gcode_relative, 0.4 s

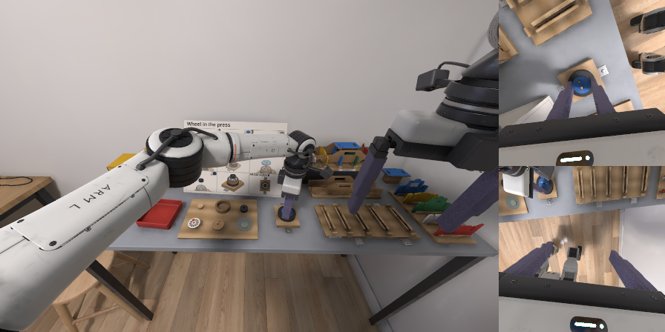R 404 -173 271, 0 0 -100, 0 -100 0, 128. L 567 0 39, 0 0 -100, -100 6 0, 39. Base. Camera 154 24 501, 79 22 -57, 27 -96 0

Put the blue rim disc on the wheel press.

T2 G91 G1 X0.1 Y0.0 Z0.5 A-0.1 B0.2 C0.0 S57.4
